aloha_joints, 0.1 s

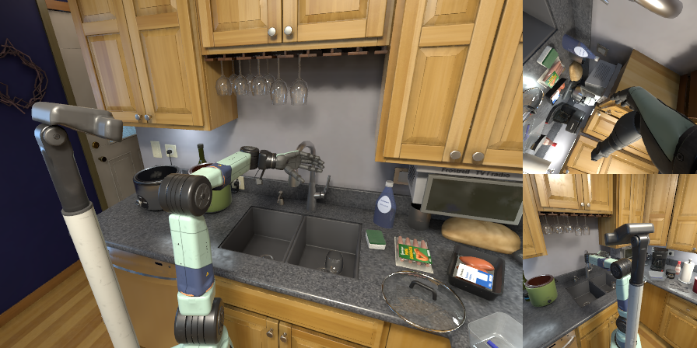R joints -63 8 -19 88 -80 73 12, 497 173 1266, 38 -90 -21, 92 38 4, 96, tips 15 -13 123, 21 106 124, 4 106 125, -13 107 122, -28 101 104. Camera -17 -574 1659, 36 84 -40, 91 -41 -4
[-1.103, 0.139, -0.326, 1.535, -1.402, 1.280, 0.218, 1.00, 0.015, -0.013, 0.123, 0.021, 0.106, 0.124, 0.004, 0.106, 0.125, -0.013, 0.107, 0.122, -0.028, 0.101, 0.104]

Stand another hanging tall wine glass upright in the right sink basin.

[-1.197, 0.199, -0.390, 1.556, -1.643, 1.345, 0.086, 1.00, 0.015, -0.013, 0.123, 0.022, 0.106, 0.124, 0.004, 0.107, 0.125, -0.013, 0.107, 0.122, -0.029, 0.104, 0.102]
